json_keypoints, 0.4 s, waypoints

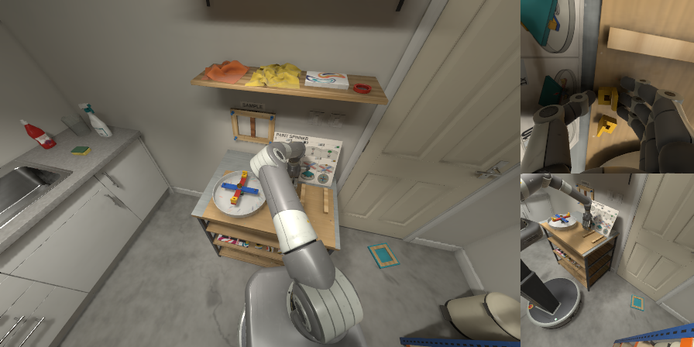R 723 -106 873, 0 0 -100, -98 22 0, 40, tips 0 -32 176, 30 30 178, 0 31 178, -30 30 178. Base. Camera 19 150 1759, 67 -6 -74, -9 -100 0
{"arm": {"points": [722.9, -105.7, 993.1, 752.0, -112.6, 873.1, 693.7, -99.4, 873.2], "thumb": [0.0, -32.5, 175.6], "index": [30.3, 30.4, 178.0], "middle": [0.0, 30.6, 178.1], "ring": [-30.3, 30.2, 177.8]}, "base": [0.0, 0.0, 0.000]}

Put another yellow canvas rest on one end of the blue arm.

{"arm": {"points": [722.4, -106.0, 992.4, 743.1, -111.0, 872.5, 701.9, -101.6, 872.4], "thumb": [0.0, -25.0, 175.6], "index": [30.3, 24.1, 178.0], "middle": [0.0, 23.0, 178.1], "ring": [-30.3, 23.9, 177.8]}, "base": [-0.1, 0.0, 0.000]}
